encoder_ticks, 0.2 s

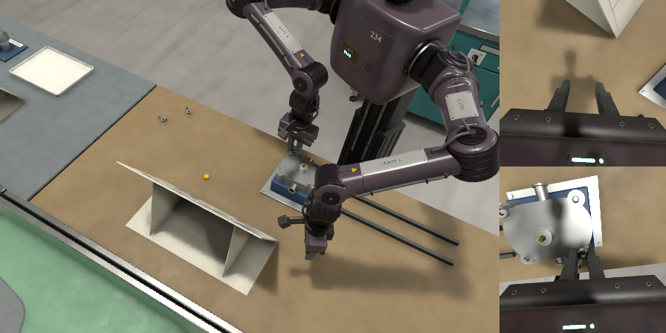R joints 103 8 -111 112 -68 4 -10, 346 22 126, 0 1 -100, 38 -92 0, 15. L joints 104 48 -127 92 -64 9 -84, 505 299 91, -1 0 -100, -60 -80 1, 40. Torso joints 857. Base. Camera 971 598 1088, -38 -49 -78, -82 56 5
3216,2135,789,3319,1279,2098,1935,15,3235,2590,606,3093,1324,2149,1097,40,857,0,0,2048

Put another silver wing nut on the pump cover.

3213,2138,786,3323,1280,2093,1936,0,3235,2589,606,3093,1324,2149,1098,40,857,0,0,2048
